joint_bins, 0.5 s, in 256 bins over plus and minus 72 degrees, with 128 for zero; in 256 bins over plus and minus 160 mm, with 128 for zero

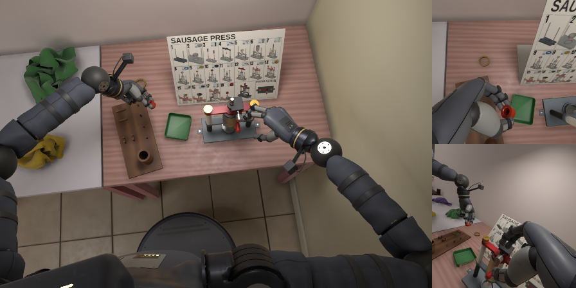R joints -67 80 43 119 -33 19 123, 434 -306 1049, 21 52 -83, 83 34 43, 44, tips 15 17 124, 24 76 125, 6 76 125, -10 40 66, -21 39 60. L joints 71 20 -87 67 84 -60 76, 593 6 936, -42 -57 -71, -76 -20 62, 17, tips 15 -29 124, 24 -62 125, 6 -61 125, -10 -41 57, -22 -42 51. Torso joints 795. Base. Camera 169 -174 1869, 27 -3 -96, -11 -99 0

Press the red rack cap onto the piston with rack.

141 163 131 129 81 151 176 115 128 128 128 128 128 128 128 128 128 128 128 128 128 128 128 116 136 146 132 160 122 140 6 127 130 129 128 126 128 128 127 128 129 127 127 128 128 128 130 128 128 128
